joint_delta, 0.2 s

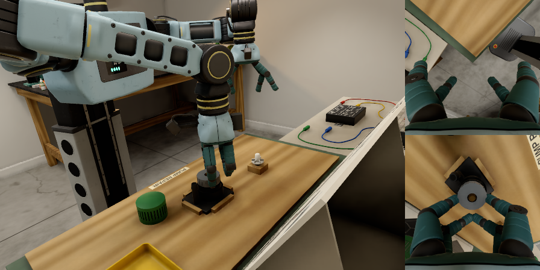R joints 105 40 -117 100 -81 71 112, 479 -170 63, 0 0 -100, -55 83 0, 39, tips 18 -28 130, 19 27 131, -19 5 124, -19 -5 124. L joints 84 46 -75 113 -90 101 -89, 428 153 158, 0 -1 -100, -91 -42 0, 112, tips 19 83 123, 19 -82 123, -19 -39 131, -19 38 131. Torso joints 667. Base. Camera 702 -604 346, -47 80 -37, 88 46 -10

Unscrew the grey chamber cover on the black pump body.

R488503517522485509186484t500531487i500455475m500480486r500520486 Lt500500500i500500500m500501500r500500500 B500500500
